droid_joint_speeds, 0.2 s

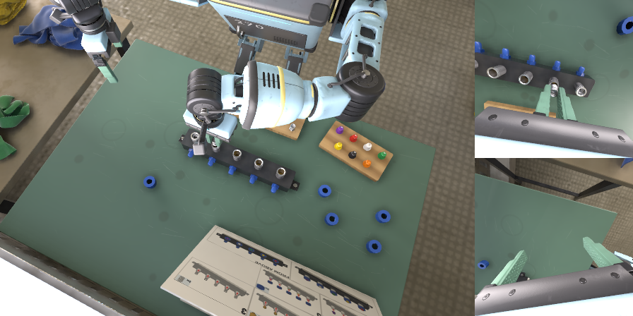R joints 156 68 -98 117 -69 104 -60, 421 -335 991, 0 0 -100, -93 -37 0, 110. L joints 135 7 -85 77 99 -99 65, 537 -11 943, 0 0 -100, -10 -100 0, 14. Torso joints 301. Base. Camera 819 156 1628, -34 -13 -93, -32 95 -1

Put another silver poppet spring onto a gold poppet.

[0.00, 0.00, 0.00, 0.00, 0.00, 0.00, 0.00, 0.00, -0.03, 0.02, -0.01, 0.05, -0.02, 0.03, 0.02, 0.92, 0.000, 0.000, 0.000, 0.00]
